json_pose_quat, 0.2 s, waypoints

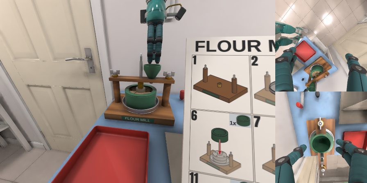R 520 -164 1045, -1 -2 -100, -92 39 0, 79, tips 0 -48 146, 12 48 147, -12 48 147. L 425 201 1146, 0 -1 -100, 92 38 0, 126, tips 0 75 145, 12 -74 147, -12 -74 147. Base. Head -14 24. Camera 197 -23 1065, 88 -23 -41, -25 -97 0
{"right": {"position": [0.520, -0.164, 1.045], "rotation": [0.008, 0.552, -0.834, 0.008], "gripper": 0.079, "thumb": [0.000, -0.048, 0.146], "index": [0.012, 0.048, 0.147], "middle": [-0.012, 0.048, 0.147]}, "left": {"position": [0.425, 0.201, 1.146], "rotation": [0.004, 0.556, 0.831, -0.002], "gripper": 0.126, "thumb": [0.000, 0.075, 0.145], "index": [0.012, -0.074, 0.147], "middle": [-0.012, -0.074, 0.147]}, "base": [0.000, 0.000, 0.000], "head": [-0.250, 0.420]}

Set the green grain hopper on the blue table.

{"right": {"position": [0.521, -0.164, 1.030], "thumb": [0.000, -0.049, 0.146]}}
